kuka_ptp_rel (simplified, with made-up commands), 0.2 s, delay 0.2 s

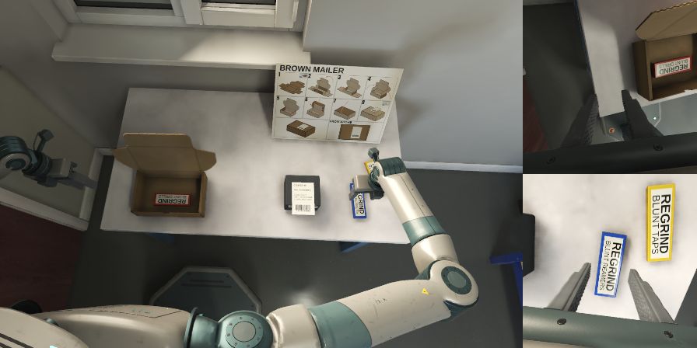R joints 47 73 -70 86 79 -68 9, 501 -607 858, 0 0 -100, 6 -100 0, 64. L joints 45 64 -56 122 79 -82 51, 470 305 961, 0 -24 -97, 0 -97 24, 40. Torso joints 828. Base. Camera 177 -262 1969, 33 1 -94, 4 -100 0

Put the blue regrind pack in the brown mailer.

R: PTP_REL {A1 -0.44, A2 -0.39, A3 -0.04, A4 -0.57, A5 -0.14, A6 0.54, A7 -0.16}
